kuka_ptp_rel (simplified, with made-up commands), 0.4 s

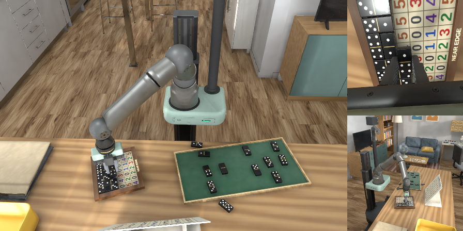R joints -4 44 -49 94 38 59 102, 523 -267 52, 0 0 -100, -35 94 0, 24. Torso joints 409. Base. Camera 1161 41 912, -75 -7 -66, -7 100 -3

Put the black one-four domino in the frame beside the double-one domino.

PTP_REL {A1 0.63, A2 1.12, A3 0.83, A4 0.03, A5 0.83, A6 -1.09, A7 -0.49}
GRIP(16.1)
